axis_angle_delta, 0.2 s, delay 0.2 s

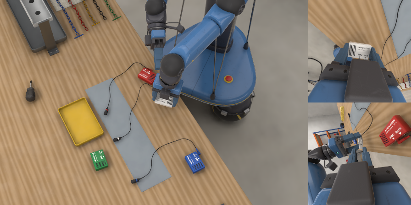R 585 -33 98, 82 43 -39, -31 -25 -92, 20. L 683 34 58, 0 -10 -99, 13 -99 10, 64. Camera 1475 364 1498, -46 -22 -86, -41 91 -1

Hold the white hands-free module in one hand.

right position: 3.0 1.7 -1.2; rotation: 0.16 -0.99 0.05 0.4
left position: -1.3 0.4 0.6; rotation: -0.06 0.37 0.93 16.0; gripper: 5.4
